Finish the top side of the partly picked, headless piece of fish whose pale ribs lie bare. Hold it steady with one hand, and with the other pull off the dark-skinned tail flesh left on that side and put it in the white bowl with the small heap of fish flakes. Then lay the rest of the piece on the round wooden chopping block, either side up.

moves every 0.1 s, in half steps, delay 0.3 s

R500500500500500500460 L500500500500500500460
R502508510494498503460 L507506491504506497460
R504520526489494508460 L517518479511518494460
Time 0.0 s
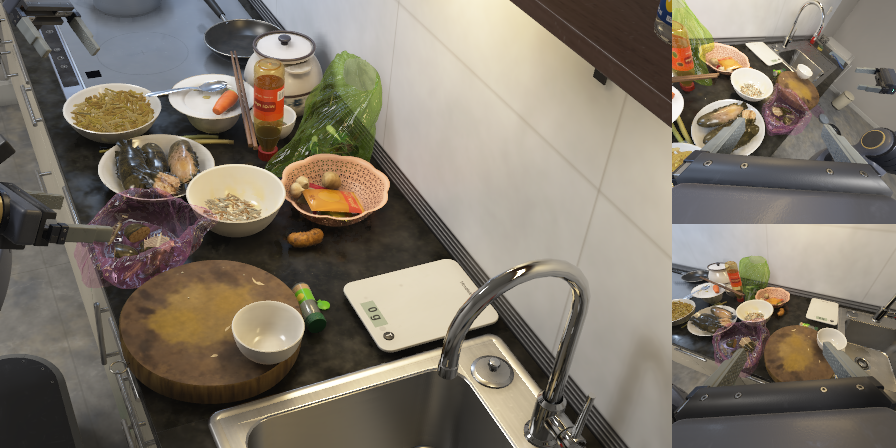C539 R428707505565548558571488430110e355636527 L399706618562549439451464421110e293643644

R508530539482490513500 L527528469519526491500
R512536547479488518500 L531532465520528489460
R510540551477488520460 L530534463520530489460
R510542551475488518466 L530534463520530489460
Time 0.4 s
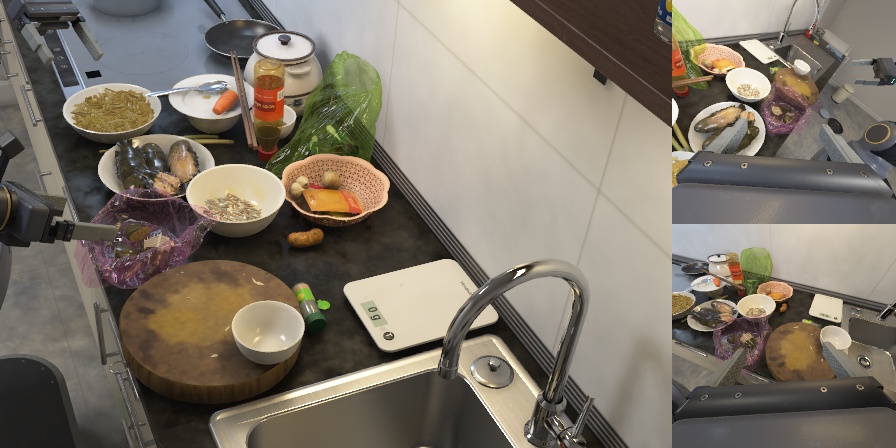C539 R428710509562554558573487433102e354636528 L401708616558551437443470423096e297642645

R510540551475488518500 L530534463520530489467
R510540549477488518500 L531532465520530489500
R510540549477488518500 L531532465520530489500
R508540549477486518500 L531534465522530488500
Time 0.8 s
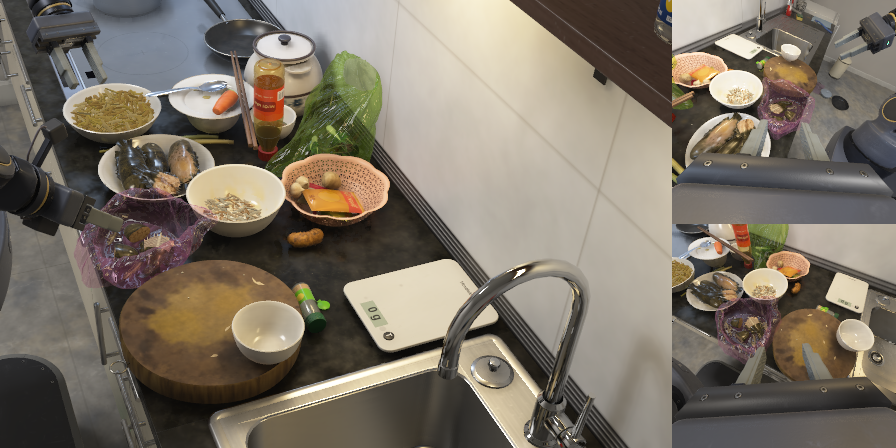C539 R431719520548571551581487443046e350636530 L408716607548556433425486435039e312640650

R508538549475486518500 L531534465522530488500
R510538549475488518500e533498489 L531534465520530489500
R510538549477488518500 L531534465520530489500
R508538549477488520500 L531532465521530491500
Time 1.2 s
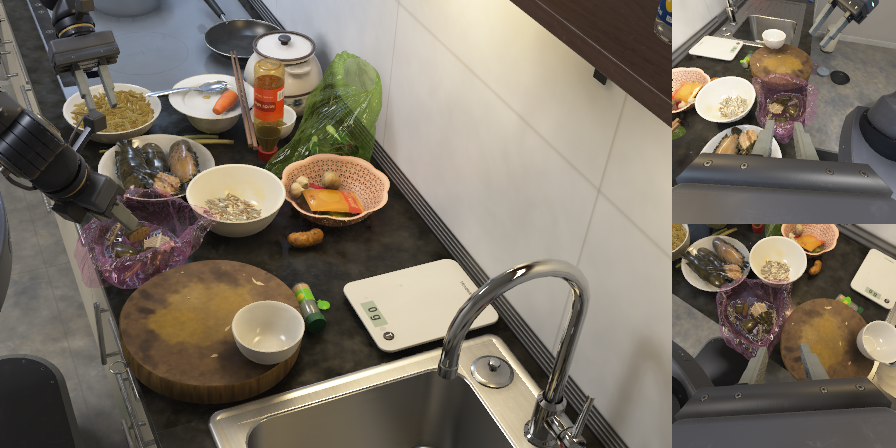C539 R433727531532585541588490453046e351636529 L415723600538564433412503452027e328641652

R507532541480488515500 L525528470519526491500
R505522530485492510500e544506460 L517520479513518492500
R502516526489494508500 L512514484509514494500
R502514524489494508500 L512514484509514494500
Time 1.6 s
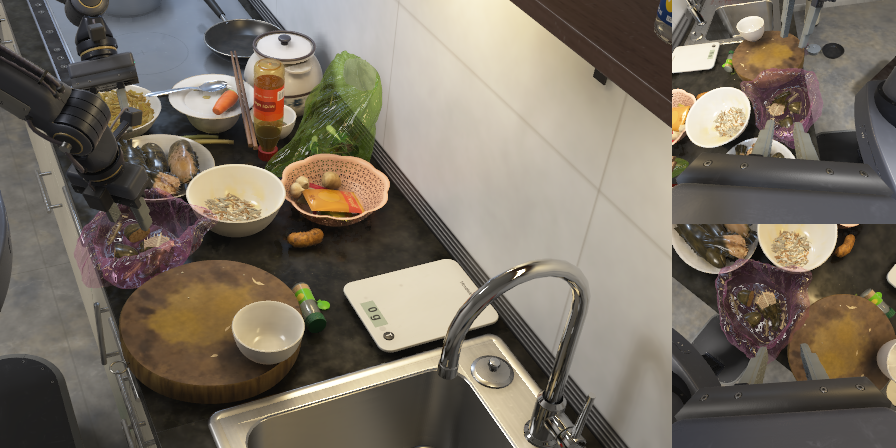C539 R436735540518594529592494462046e360636524 L421730593529570435405514472027e343643650

R504518526489494508500e540500524 L516520483511514494500
R505530534487492510500e544498596 L522532474515520492500
R503546542486492512500e551506638 L525544470517524491500
R502556540487494510500e548516632 L525556470513522492500
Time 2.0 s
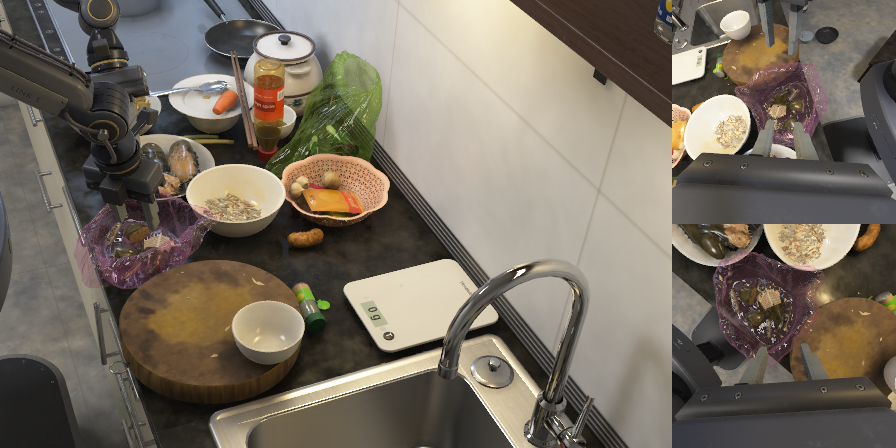C539 R437740546509598519595498468046e369637517 L425735588524575438403521487027e350645647

R501558532493496505500e540524609 L520562470509514494500
R500556524e534526586 L512566474506508497500
R497552521500498500500e530530582 L506566477
R498544514e521532580 L503556483
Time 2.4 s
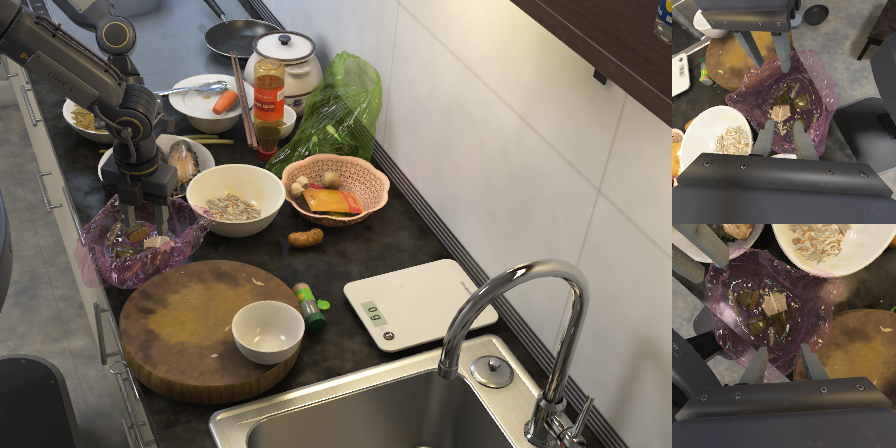C539 R439750554500600510596502472046e379638541 L431745582519580443404527505027e362649642

R498530511e512528563 L500538490
R497514505e505516534 L499518494
L500504498
hold
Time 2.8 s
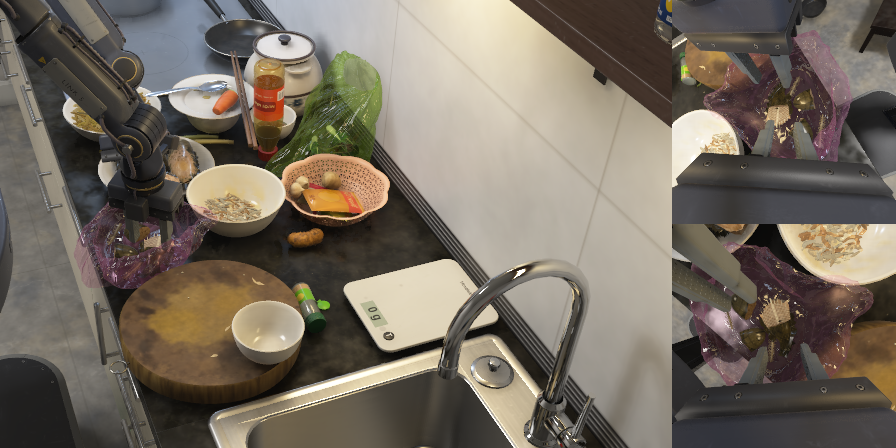C539 R439761558500600509596503473046e385644559 L433758578518581444404527508027e373656640

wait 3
R498498500 L496498501
R496496501
hold
hold
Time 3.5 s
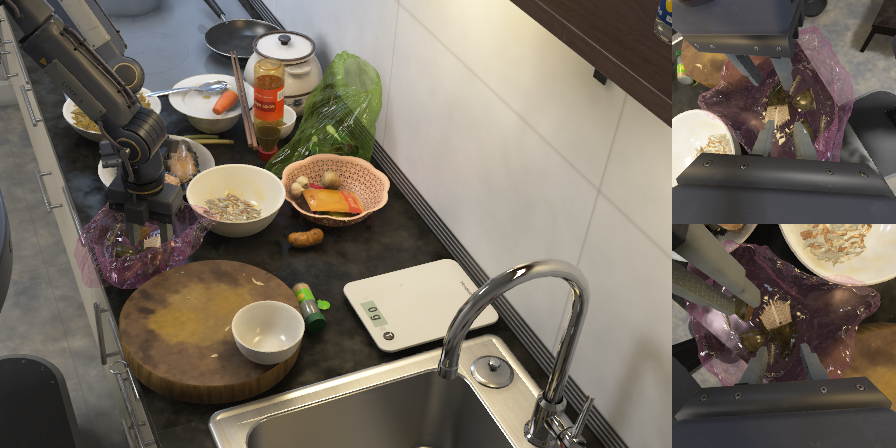C539 R439762558500600509596503473046e386646564 L433760577519581444404527507027e374657640

hold
R498512511501500506500e510528549 L502510489498500502504
R497524521502500512500e514562601 L505522481499500506500
R500528522502500514500e514590625 L509530478497502509500
